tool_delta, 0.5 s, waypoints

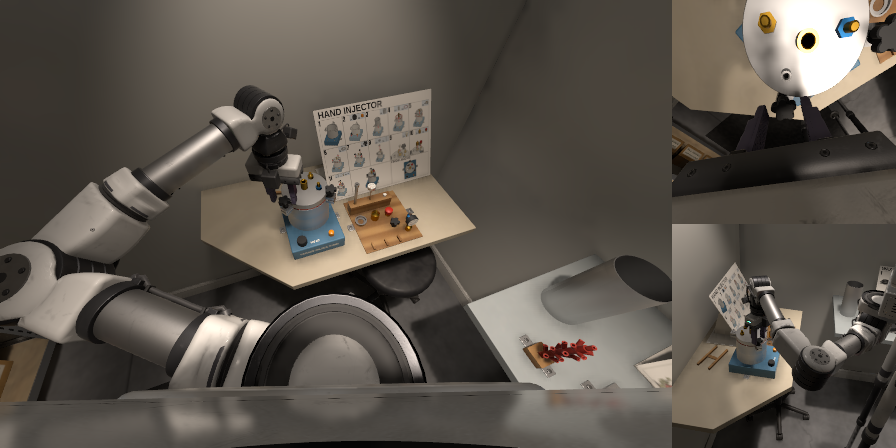R -133 428 382, 0 100 0, 99 0 -12, 42. Base. Head -1 55. Camera 621, 0 82 57, 100 0 0

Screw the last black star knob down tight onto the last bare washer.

R512543458500500445500 B500500500 E500500
